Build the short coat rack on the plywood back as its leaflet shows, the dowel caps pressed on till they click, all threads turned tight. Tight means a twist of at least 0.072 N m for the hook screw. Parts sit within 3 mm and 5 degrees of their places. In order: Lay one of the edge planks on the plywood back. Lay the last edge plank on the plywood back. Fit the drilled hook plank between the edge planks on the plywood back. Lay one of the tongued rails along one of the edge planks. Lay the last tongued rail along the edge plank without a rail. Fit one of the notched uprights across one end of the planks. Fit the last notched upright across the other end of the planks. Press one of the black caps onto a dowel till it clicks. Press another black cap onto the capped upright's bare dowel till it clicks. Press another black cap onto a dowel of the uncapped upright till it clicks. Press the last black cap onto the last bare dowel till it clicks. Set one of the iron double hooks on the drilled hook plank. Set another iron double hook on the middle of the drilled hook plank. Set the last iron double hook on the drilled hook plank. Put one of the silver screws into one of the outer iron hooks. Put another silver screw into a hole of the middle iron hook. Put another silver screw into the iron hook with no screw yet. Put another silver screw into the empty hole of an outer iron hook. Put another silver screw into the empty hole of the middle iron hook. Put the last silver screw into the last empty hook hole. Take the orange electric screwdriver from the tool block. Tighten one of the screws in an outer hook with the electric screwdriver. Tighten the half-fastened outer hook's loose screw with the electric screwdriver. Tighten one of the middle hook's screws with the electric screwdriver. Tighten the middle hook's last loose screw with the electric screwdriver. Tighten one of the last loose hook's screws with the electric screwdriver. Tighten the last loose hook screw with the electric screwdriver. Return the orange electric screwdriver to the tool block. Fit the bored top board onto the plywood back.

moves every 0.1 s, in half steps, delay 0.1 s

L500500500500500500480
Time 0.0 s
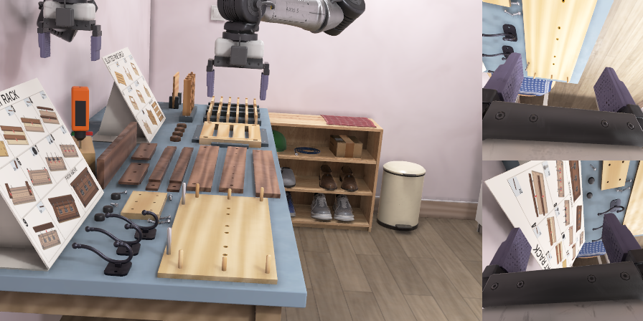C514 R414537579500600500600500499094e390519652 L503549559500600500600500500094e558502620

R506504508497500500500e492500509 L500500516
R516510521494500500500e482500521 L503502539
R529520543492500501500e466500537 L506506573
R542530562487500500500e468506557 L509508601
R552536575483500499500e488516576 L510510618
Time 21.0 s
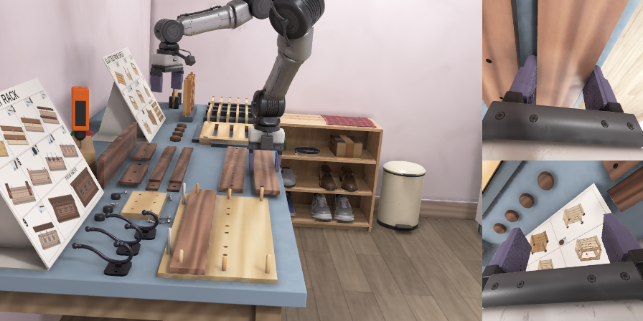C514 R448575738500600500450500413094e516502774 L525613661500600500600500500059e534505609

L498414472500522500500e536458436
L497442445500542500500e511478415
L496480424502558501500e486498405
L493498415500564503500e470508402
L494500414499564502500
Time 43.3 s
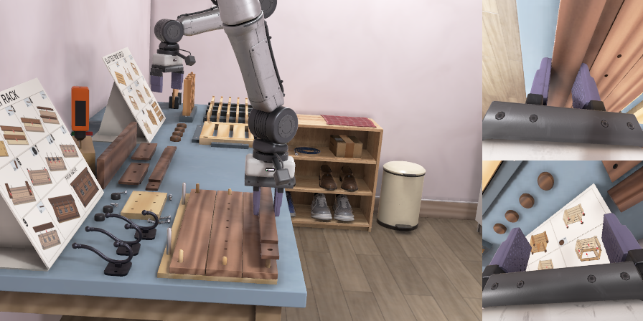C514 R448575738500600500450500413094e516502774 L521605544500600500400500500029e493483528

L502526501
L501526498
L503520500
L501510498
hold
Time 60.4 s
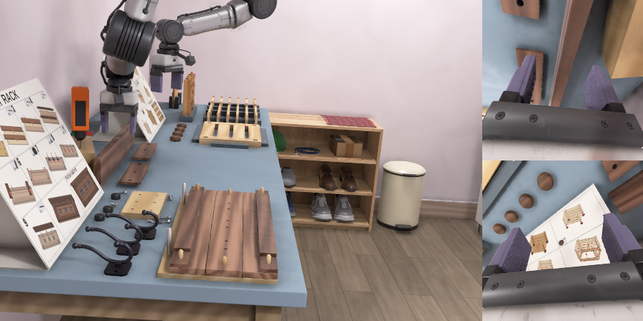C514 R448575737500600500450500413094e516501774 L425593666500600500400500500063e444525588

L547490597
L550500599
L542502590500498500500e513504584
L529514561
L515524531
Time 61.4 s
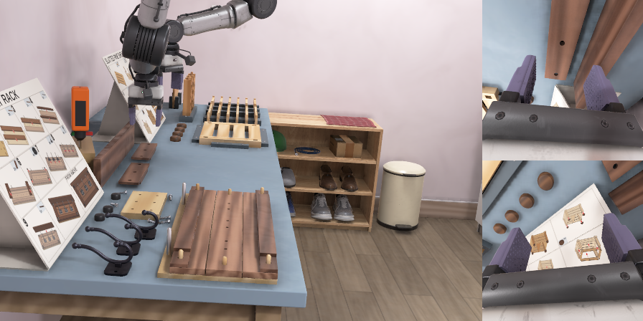C514 R448575738500600500450500413094e516501774 L438594693500600500400500499063e449528614

L503536500
L504554501
L502566501
L502566501
L501558498
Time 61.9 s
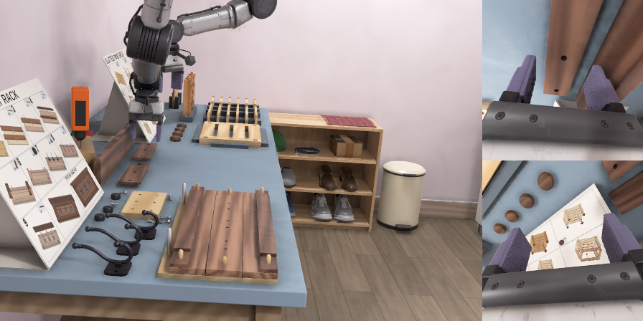C514 R448575738500600500450500413094e516501774 L438607693500600500400500499063e451528618

L501542498
L501528498
L500514500
hold
hold
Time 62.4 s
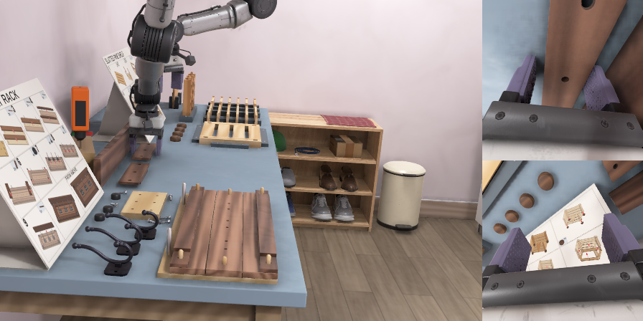C514 R448575738500600500450500413094e516501774 L439616693500600500400500500063e452527624

hold
L500500500500500500460
L500500500500500500460
L500500500500500500460
hold
L500500500500500500460
L500500500500500500460
L500500500500500500490
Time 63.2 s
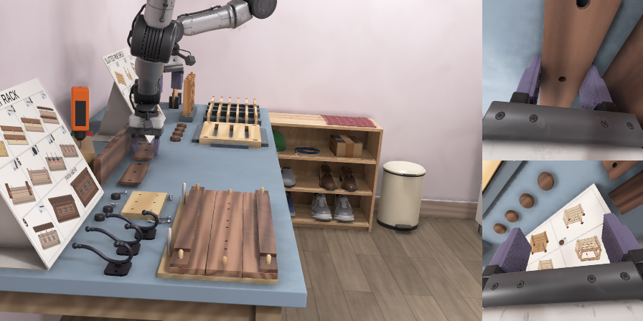C514 R448575738500600500450500413094e516501774 L439616693500600500400500500050e452527624

L500500500500500500490
L500488500500500500490
L500464500
L505438491500496500500
L516416474500490500500
L535426446498478499500e521510416
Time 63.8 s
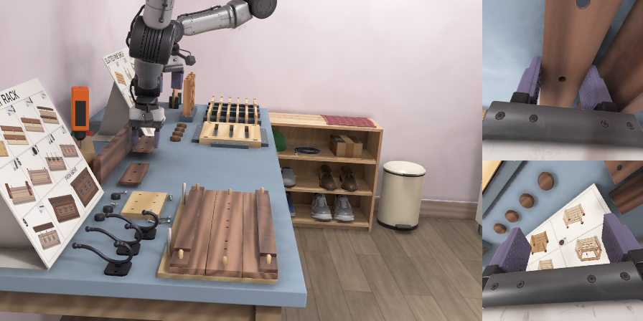C514 R448575738500600500450500413094e516501774 L439608692500600500400500498049e452528619

L555464416498462499500e545510402
L566494396500454500500
L571502390500452500500
L571500390500450500500
L570500392500450500500
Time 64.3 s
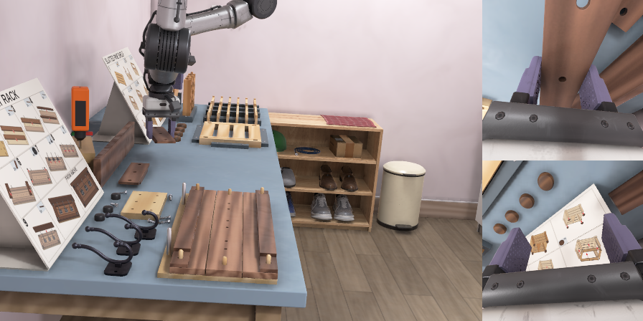C514 R448575738500600500450500413094e516501774 L453598670500600500406500465049e466530592

L570502392500452500500
L569502390500452500500
L569500390498452499500e566452412
L570500392498452499500e559446417
L569500393499452502500e560440422
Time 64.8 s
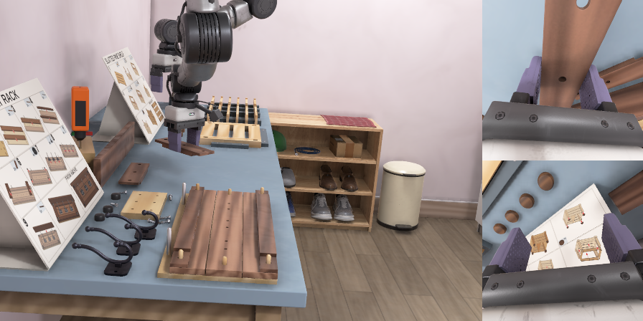C514 R448575738500600500450500413094e516501774 L473598640500600500433501426049e487520566

L569500393499452502500
L567500392500454500500
L567500392500454500500
L568502395500454500500
L565506401500454500500
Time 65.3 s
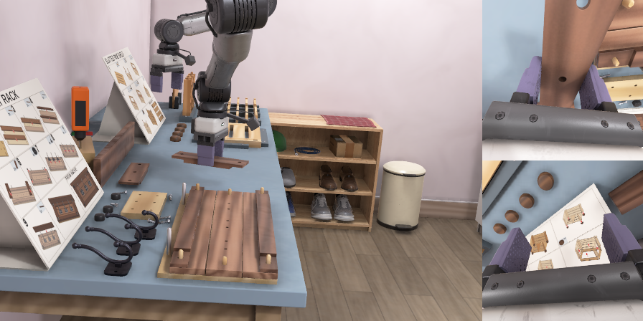C514 R448575738500600500450500413094e516501774 L491598610500600500473500404049e502502546

L550516422500464500500
L527532455500480500500e508492499
L510534482e499510510
Le499508507
L503502500
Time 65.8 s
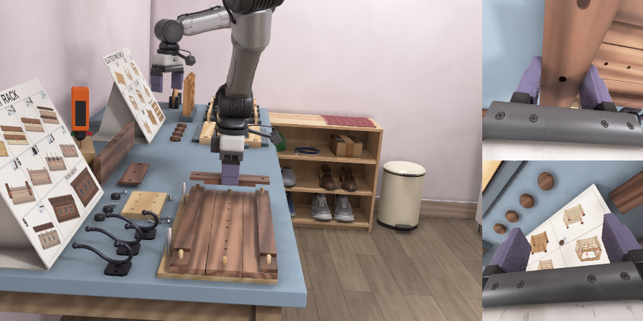C514 R448575738500600500450500413094e516501774 L502604593500600500499500400049e508494542

hold
L499500502500498500500
hold
hold
L502506501
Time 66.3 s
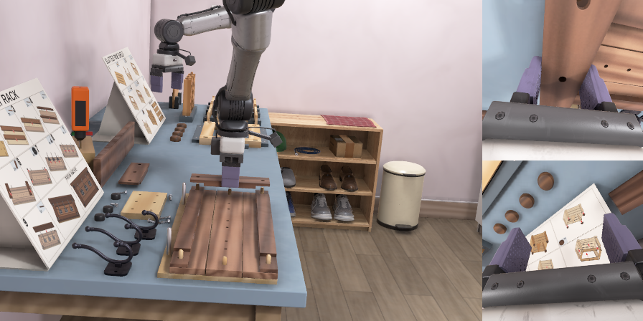C514 R448575738500600500450500413094e516501774 L502604592500600500500500400049e508494542

L502512501
L499518502
L499522502
L500522500
L500516500
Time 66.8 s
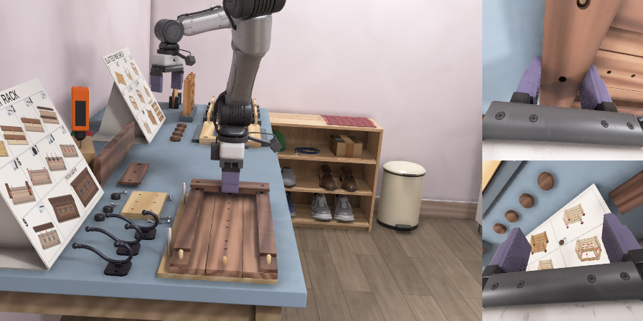C514 R448575738500600500450500413094e516501774 L502608593500600500500500400049e508496545

L500508500
hold
hold
L500500500500500500514
hold
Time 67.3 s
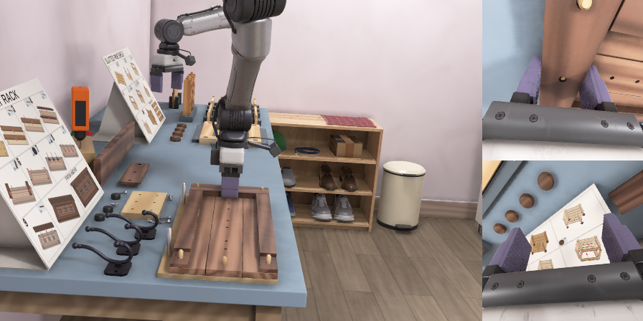C514 R448575738500600500450500413094e516501774 L502611593500600500500500400049e508498546

hold
hold
hold
hold
L500490500
L500472500
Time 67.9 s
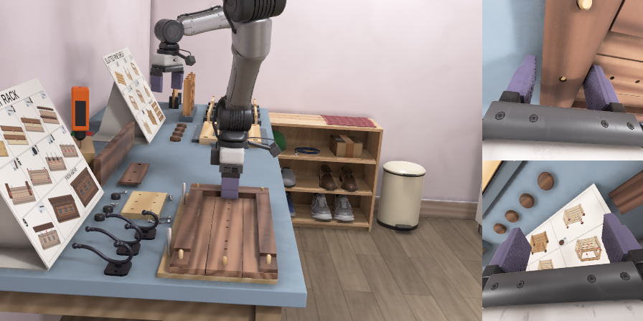C514 R448575738500600500450500413094e516501774 L502611593500600500500500400063e508498546

L496450502500504500500e493474471
L486426507500510500500e485466462
L466430521500524500500e475478468
L440460541500544500500e457512490
L417486555500558500500e442540506
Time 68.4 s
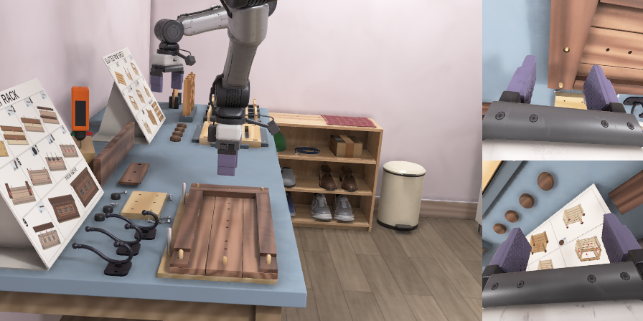C514 R448575737500600500450500413094e516501774 L499596595500600500490500400063e505491538

L410496560500564500500e437550515
L413498557500564500500e435550521
L414500556500562500500e431548526
L414500559500562500500
L414500559500562500500
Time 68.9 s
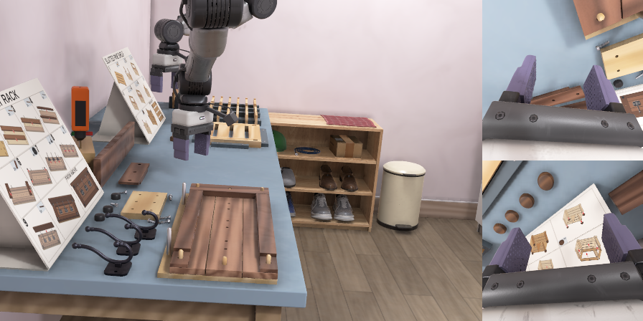C514 R448575738500600500450500413094e516501774 L476594610500600500437500422063e488503543

L414500556500562500500
L414500556500562500500
L415500554500562500500
L419500552500560500500
L433500546500550500500
